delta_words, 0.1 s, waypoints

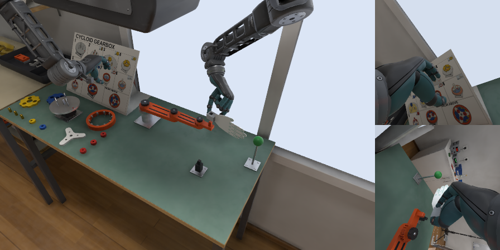R 98 581 728, -42 79 -44, 75 3 -66, 16, tips 15 25 124, 15 67 125, 7 45 62, -10 43 56. L -348 536 936, 15 85 51, -24 53 -82, 52, tips 15 -14 124, 24 -81 126, 7 -80 125, -10 -40 66. Base. Camera 1555, 0 66 75, 100 0 0

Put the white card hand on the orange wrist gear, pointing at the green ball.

R left 2 down 14 away 10 tipnear 3 ccw 8 tipleft 2 close 16t500515496i502485496m500499500r500500500 L near 1 cw 1 open 1t500500500i500500500m500500500r500500499 B500500500
